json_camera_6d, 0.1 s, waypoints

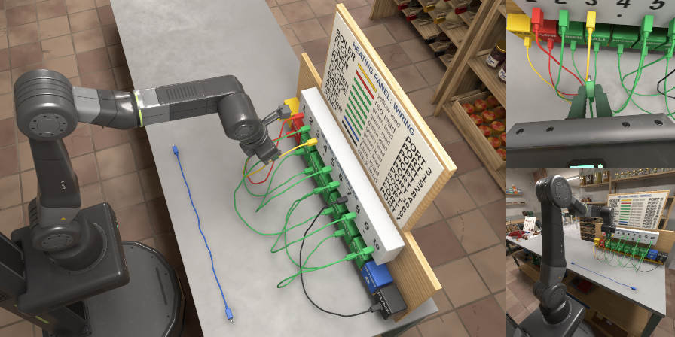R 48 -39 1125, 35 31 89, 49 75 -45, 13. Base. Camera 1178, 0 -52 -85
{"arm": {"position": [0.048, -0.039, 1.125], "rotation": [0.799, -0.592, -0.110, 0.491, 0.746, -0.450], "gripper": 0.013}, "base": [0.000, 0.000, 0.000]}

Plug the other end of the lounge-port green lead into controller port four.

{"arm": {"position": [0.127, -0.025, 1.126], "rotation": [0.858, -0.482, -0.179, 0.350, 0.802, -0.484], "gripper": 0.000}, "base": [0.000, 0.000, 0.000]}
